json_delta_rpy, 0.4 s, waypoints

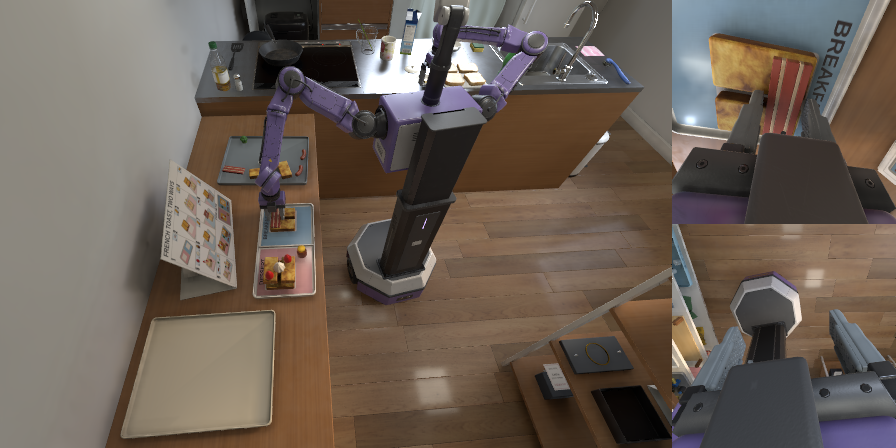R 378 -191 278, 0 0 -100, 0 -100 0, 94. L -52 620 43, 0 0 -100, 19 98 0, 44. Base. Camera -865 604 1044, 57 -17 -80, -25 -97 2

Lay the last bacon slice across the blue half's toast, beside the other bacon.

{"right": {"position": {"x": 0.1, "y": -0.2, "z": 0.0}}, "left": {"position": {"x": 26.7, "y": 11.9, "z": 38.3}, "rotation": {"roll": -0.1, "pitch": 0.1, "yaw": -8.0}, "grip": 0.52}}
